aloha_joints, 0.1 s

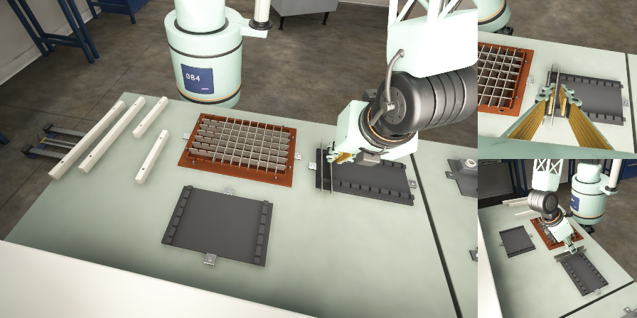R joints -42 47 106 22 49 24, 454 505 72, -43 -1 -90, -1 100 0, 13. Torso joints 198. Camera 909 311 581, -60 -10 -79, -20 98 3
[-0.729, 0.822, 1.844, 0.380, 0.855, 0.418, 0.07, 0.198]

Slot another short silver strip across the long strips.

[-0.727, 0.818, 1.854, 0.391, 0.840, 0.408, 0.07, 0.198]
